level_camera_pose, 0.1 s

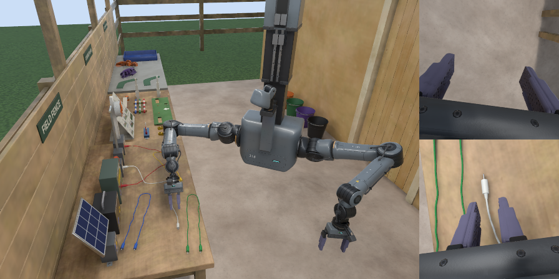R -180 1046 1131, 9 80 -59, -99 -1 -16, 28. L 556 1104 924, -11 99 -11, -99 -11 2, 94. Base. Camera 1127, 0 50 87, 100 0 0
R455762533509580441401499484028 L639776481489599489401489502094 B500500500

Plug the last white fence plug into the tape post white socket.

R457764530509580441401499483028
